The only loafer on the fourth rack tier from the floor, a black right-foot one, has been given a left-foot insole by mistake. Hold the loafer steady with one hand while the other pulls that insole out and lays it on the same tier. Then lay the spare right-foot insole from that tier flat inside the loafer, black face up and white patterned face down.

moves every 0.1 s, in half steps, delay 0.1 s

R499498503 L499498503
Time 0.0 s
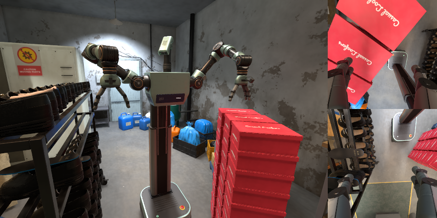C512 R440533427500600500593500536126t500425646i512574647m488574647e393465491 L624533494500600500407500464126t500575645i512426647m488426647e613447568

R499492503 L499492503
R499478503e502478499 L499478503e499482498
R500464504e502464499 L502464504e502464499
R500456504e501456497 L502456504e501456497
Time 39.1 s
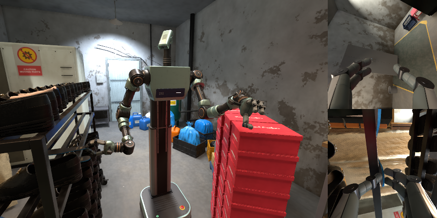C512 R392600450408484464515401506003t500491643i512512645m488510645e421572537 L586537388473520406484596525049t500534646i512467646m488467647e578561511

hold
Rt500497500i500502500m500503500
R499500503t500490501i500506501m500507501
R502502504t500489502i500506501m500508501
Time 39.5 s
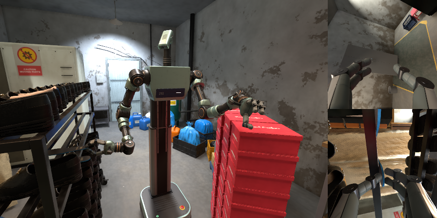C512 R392600450408484464515401506005t500490643i512513645m488511645e421572537 L587537388473520406484596525049t500534646i512467646m488467647e578561511

R506502504i500506501m500507501
R512500508t500496502
R523498512t500498501
R536498516
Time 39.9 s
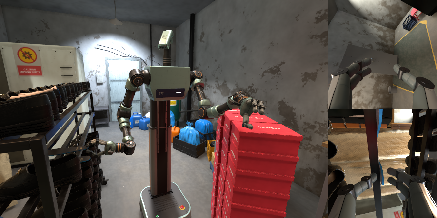C512 R394601451408484464515401506022t500480645i512519646m488519646e422572538 L586537388473520406484596525049t500534646i512467646m488467647e578561511

R543496518
R546492519
R546490510499498498500
R543488498503494497500
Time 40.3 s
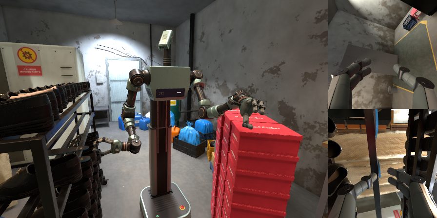C512 R404600454408484464515401506023t500479645i512519646m488519646e431574543 L587537389473520406484596525049t500534646i512467646m488467647e578561511

R539492475506488493500
R534496458506482489500
R530500445505478487500
R529502438508476488500 L499498503
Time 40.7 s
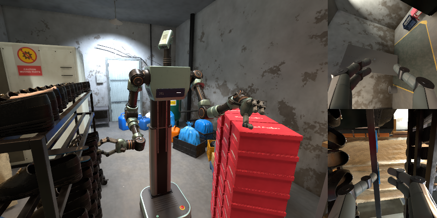C512 R412599446412493453507400503023t500479645i512519646m488519646e435575543 L587537389473520406484596525049t500534646i512467646m488467647e578561511

R528502441506476489500
R524500452506480489500
R516500468504486494500
R508498483503492497500
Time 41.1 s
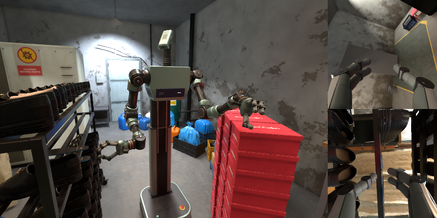C512 R417600435420501441499400500023t500479645i512519646m488519646e436576540 L587537389473520406484596525049t500534646i512467646m488467647e578561511

R504500494501496497500
hold
hold
hold
R496498500
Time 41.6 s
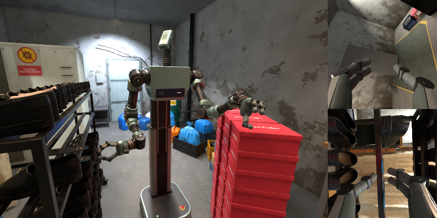C512 R418600434421502439498400499023t500479645i512519646m488519646e435576540 L587537389473520406484596525049t500534646i512467646m488467647e578561511

R491498495
R483498486500502500500
R473500479500504500500
R464500475
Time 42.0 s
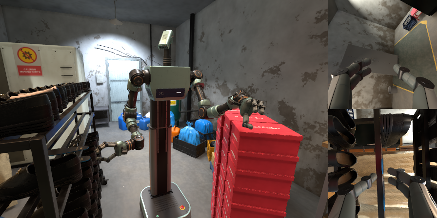C512 R414600431420502440498400499023t500479645i512519646m488519646e432576536 L587537389473520406484596525049t500534646i512467646m488467647e578561511

R462500474500502500500t500504500i500497500m500497500
R468500477t500504499i500498500m500498500
R475500483t500513495i500490497m500490497
R485498491t500503500i500498500m500499500
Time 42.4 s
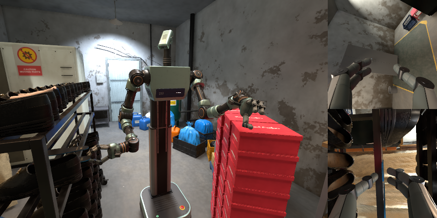C512 R407601425419502441499400499015t500484644i512516646m488516646e426575530 L586537388473520406484596525049t500534646i512467646m488467647e578561511

R492498497t500510496i500492497m500492497
Rt500495503i500503502m500503502
hold
Rt500498503i500501502m500501502
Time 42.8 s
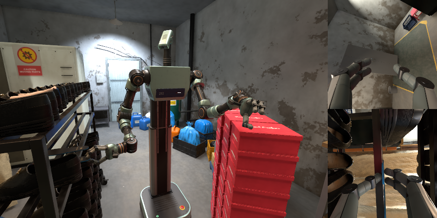C512 R406601425419502441498400499011t500486644i512514646m488514646e425575530 L587537389473520406484596525049t500534646i512467646m488467647e578561511

Rt500503501i500497501m500497501
Ri500495500m500495500
Rt500505500i500495500m500495500
Rt500505500i500495500m500495500
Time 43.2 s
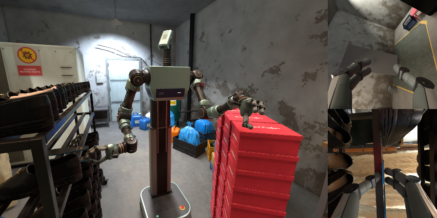C512 R406601425419502441498400499005t500489645i512511647m488511647e425575530 L586537389473520406484596525049t500534646i512467646m488467647e578561511

Rt500505500i500495500m500495500
Rt500501500i500499500m500499500
Rt500511494i500491496m500491496
Rt500523486i500482490m500482490
Rt500530479i500476486m500476486
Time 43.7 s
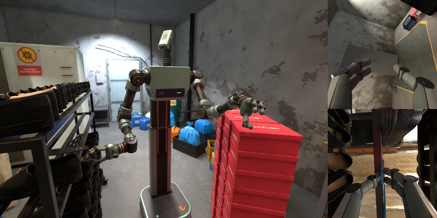C512 R406601425419502441498400499000t500492645i512509647m488509647e425575530 L587537389473520406484596525049t500534646i512467646m488467647e578561511

Rt500528481
Rt500528481i500476487
hold
R501494502
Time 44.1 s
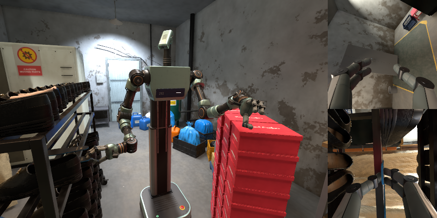C512 R406601425419502441499400499000t500493644i512508646m488508646e425575529 L586537389473520406484596525049t500534646i512467646m488467647e578561511

R501488502499500503500
R501476502496500506500
R501458502493500510500
R507444497493500510500
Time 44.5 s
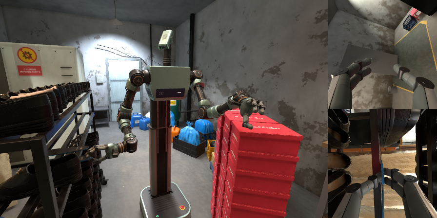C512 R406598424419498441501400501000t500494644i512508646m488508646e424575530 L586537389473520406484596525049t500534646i512467646m488467647e578561511

R516438491494502507500
R527434481496504502500
R534430473500504496500
R539430469502502490500
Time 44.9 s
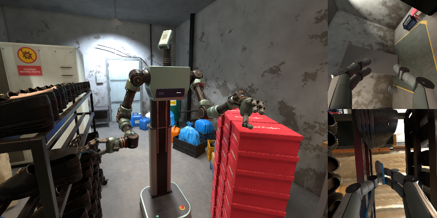C512 R410584421418494442504400504000t500494644i512508646m488508646e426576526 L586537389473520406484596525049t500534646i512467646m488467647e578561511

R542428467503502488500
R542426467503502488500
R544422467503500488500
R544424467505498487500
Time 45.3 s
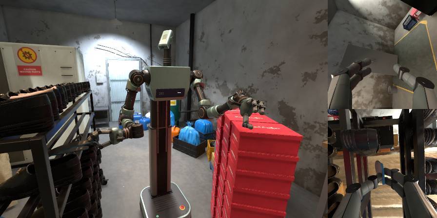C512 R418571415417502444497400501000t500494644i512508646m488508646e431578519 L587537388473520406484596525049t500534646i512467646m488467647e578561511

R544428467506498484500
R544430467508496483500t500527483m500476487
R546434466507492481500
R548436465506490480500
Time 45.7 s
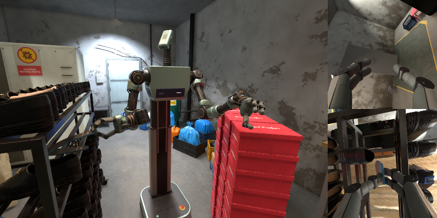C512 R428555406420516442484401496000t500494644i512508646m488508646e445579503 L587537388473520406484596525049t500534646i512467646m488467647e578561511

R545442468508490479500
R536456477505492482500
R521476488502494490500
R509488496
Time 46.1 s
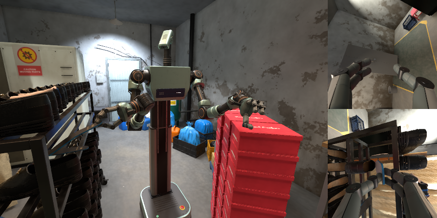C512 R437545399427529438471405490000t500494644i512508646m488508646e453577492 L587538388473520406483595525049t500534646i512467646m488467647e578561511

hold
R499498503500500500500
hold
hold
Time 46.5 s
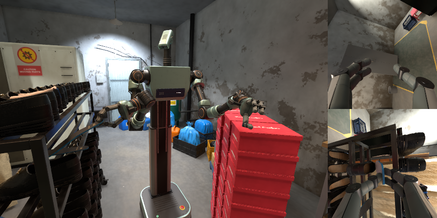C512 R438544399428530438470405489000t500494644i512508646m488508646e454576492 L586537389473520406484596525049t500534646i512467646m488467647e578561511

R496500500504500498500
R488504499505500496500
R481510493508498494500
R475516489511496495500
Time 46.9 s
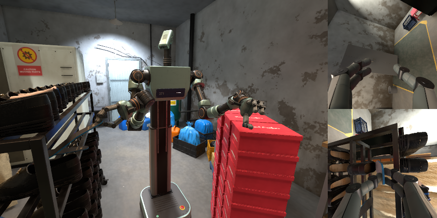C512 R436545398428533438468406487000t500494644i512508646m488508646e449575489 L587537389473520406483596525049t500534646i512467646m488467647e578561511

R472522486512496497500
R473526488509496500500
R473526490507496501500
R474526492508494503500
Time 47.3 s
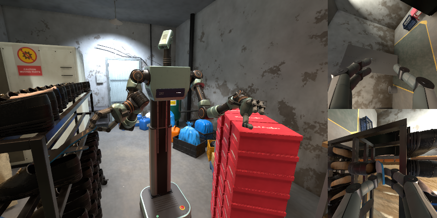C512 R431551395431538439468408479000t500494644i512508646m488508646e437573488 L586537388473520406484596525049t500534646i512467646m488467647e578561511

R473526495508494503500i500475486
R472524497506496504500
R471524498506496504500
R471520498508496503500
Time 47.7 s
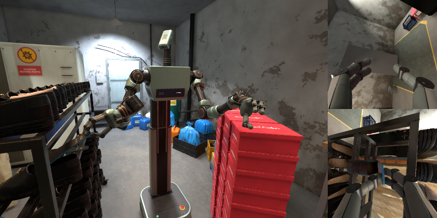C512 R425557393432540439471408473000t500494644i512508646m488508646e426570489 L586537389473520406484596525049t500534646i512467646m488467647e578561511

R472520497508496503500
R472522495507496501500
R471522494507496501500
R470520492510496502500
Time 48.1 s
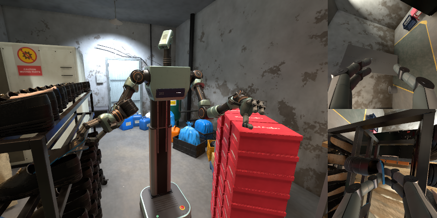C512 R419562392433542439473410467000t500494644i512508646m488508646e417566490 L587537389473520406484596525049t500534646i512467646m488467647e578561511

R474518492509496500500
R476516491505496498500t500526484m500475486
R476512491505498496500
R477510493504500494500
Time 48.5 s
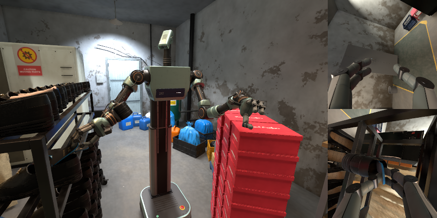C512 R413566389435546439474412461000t500494644i512508646m488508646e410561489 L586537388473520406484596525049t500534646i512467646m488467647e578561511

R480508489501502493500
R483506488500502491500
R487504486499504489500
R489502485497506488500
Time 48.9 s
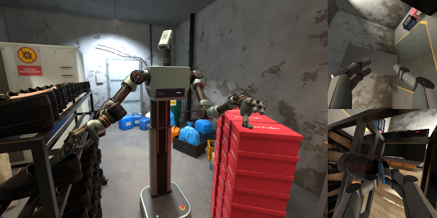C512 R409568387437550441469414460000t500494644i512508646m488508646e407558488 L586537389473520406484596525049t500534646i512467646m488467647e578561511

R487502491493510484500
R485502496488514479500
R485502500489514481500
R488500503491512484500
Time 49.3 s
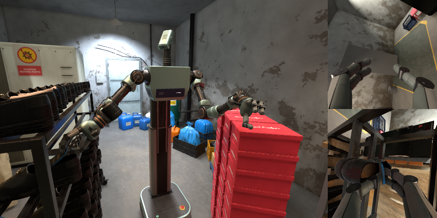C512 R407570384439555443456417467000t500494644i512508646m488508646e404555486 L586537388473520406484596525049t500534646i512467646m488467647e578561511

R495500502494508492500
hold
hold
hold
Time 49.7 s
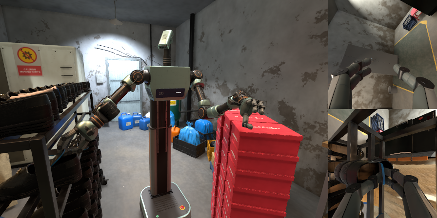C512 R405570384440557444448419473000t500494644i512508646m488508646e403554486 L586537389473520406484596525049t500534646i512467646m488467647e578561511

hold
R500496504
hold
hold
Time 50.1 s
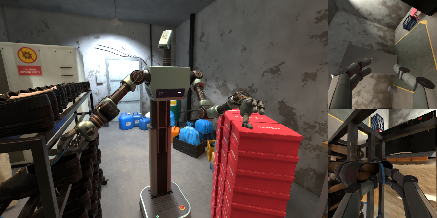C512 R405570384440557444448419473000t500494644i512508646m488508646e403554486 L586537388473520406484596525049t500534646i512467646m488467647e578561511

hold
hold
R500496504t500520489i500480490m500481490
R499494503t500507497i500493497m500493497
R499494503t500499500i500501500m500501500
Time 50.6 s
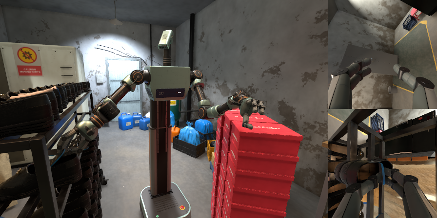C512 R405570384440557444448419473000t500494644i512508646m488508646e403554486 L586537388473520406484596525049t500534646i512467646m488467647e578561511

R499494503t500498500i500502500m500502500
R499494503t500497500i500503500m500503500
R502492504t500496500i500503500m500504500
R503490507
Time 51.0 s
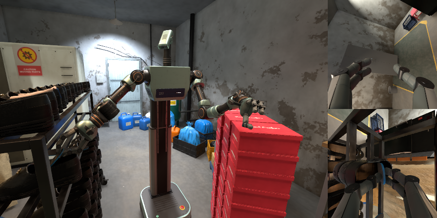C512 R405569384440557444448419473004t500490645i512511647m488511647e402553485 L586537388473520406484596525049t500534646i512467646m488467647e578561511

R510486513m500502500
R515482518
R518480520i500501499
R521478521499500498500
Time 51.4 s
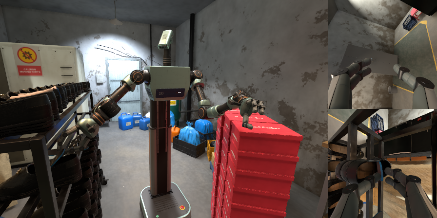C512 R407567386440557444448419473009t500488645i512513647m488514647e402552486 L586537388473520406484596525049t500534646i512467646m488467647e578561511

R521480521
R517482518
R511486515t500498500
R507490510m500501500
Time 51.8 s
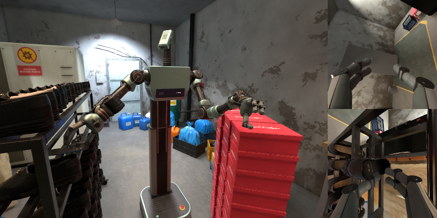C512 R410564389440557444448419474009t500488645i512514646m488514647e402553486 L586537389473520406484596525049t500534646i512467646m488467647e578561511

Rt500497501i500501501
hold
hold
R497498497502504504500t500502499i500498499m500498499
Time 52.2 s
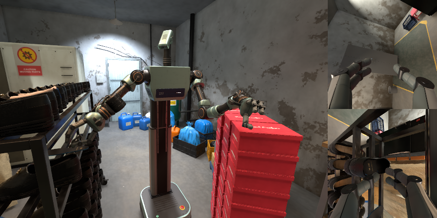C512 R411563390440557444448419474013t500485645i512515647m488514647e402553486 L586537388473520406484596525049t500534646i512467646m488467647e578561511

R491500491502510505500t500511496i500491497m500491497
R483502482503520512500t500504499i500497499m500497499
R475504474507526515500t500511495i500491497m500492497
R476508471508526514500t500497502i500501501m500502501
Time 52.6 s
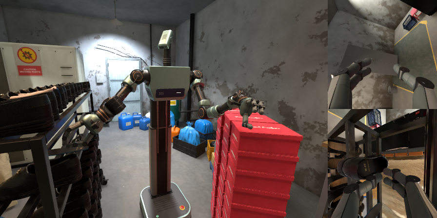C512 R407564386430554454450416477000t500492643i512509645m488509645e414559480 L586537389473520406484596525049t500534646i512467646m488467647e578561511

R475510474508522512500t500503499i500497499m500497499
R471520480508514503500t500494503i500504502m500505502
R465530485506506495500t500496502m500502502
R467532491504500489500i500503502
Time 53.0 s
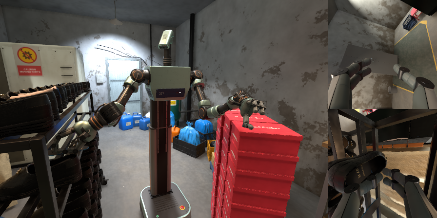C512 R401569381424555466450416478003t500490644i512510646m488510646e421559474 L587538388473520406484595525049t500534646i512467646m488467647e578561511

R475530494505500487500
R483528497506500489500
R489524496504500489500
R492524497504500489500
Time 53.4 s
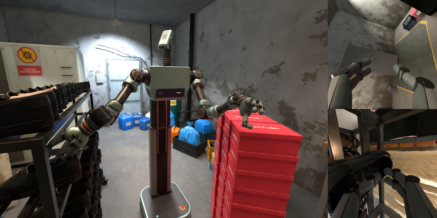C512 R396576379429562468443422475006t500488645i512511647m488511647e418557473 L586537389473520406484596525049t500534646i512467646m488467647e578561511

R490522498504500489500
R491518500504498489500
R494514501502498490500
R499506503502500495500
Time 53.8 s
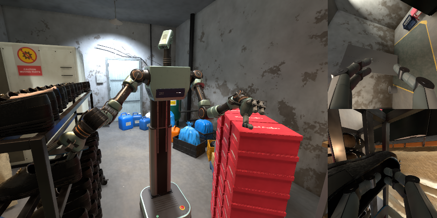C512 R394581378434569469437427472006t500488645i512511647m488511647e416555473 L586537388473520406484596525049t500534646i512467646m488467647e578561511

R502496504501500502500
R510478507497500508500
R516464510493500514500
R521456512490500518500
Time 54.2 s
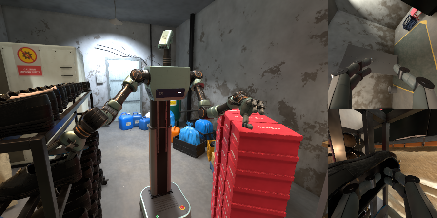C512 R395578379432566469440425473006t500488645i512511647m488511647e417555473 L586537388473520406484596525049t500534646i512467646m488467647e578561511

R524452513490500518500
R530448517493500519500
R535452519494500516500
R532462516494502511500
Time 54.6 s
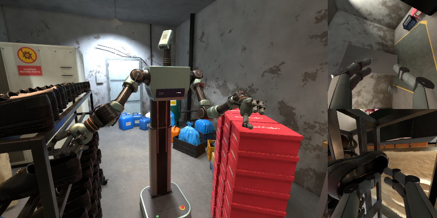C512 R401568381424555465450416477006t500488645i512511647m488511647e420559474 L586537389473520406484596525049t500534646i512467646m488467647e578561511

R521474512495502509500
R510486508
hold
hold
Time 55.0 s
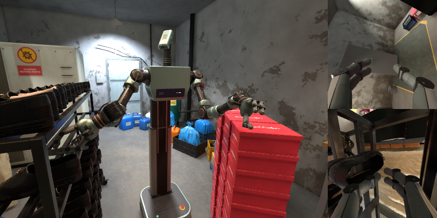C512 R404564383421550464454413480006t500488645i512511647m488511647e424561475 L587537388473520406484596525049t500534646i512467646m488467647e578561511

hold
hold
hold
R503498501
hold
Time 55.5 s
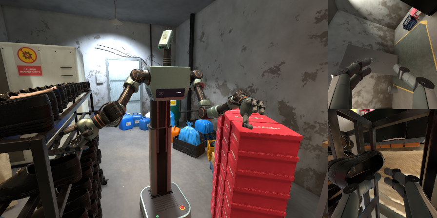C512 R404564383421550464454413480006t500488645i512511647m488511647e424561475 L586537388473520406484596525049t500534646i512467646m488467647e578561511

hold
hold
R507496506t500491500i500508500m500508500
R516496510t500483500i500516500m500517500
R532498516t500481500i500518500m500519500
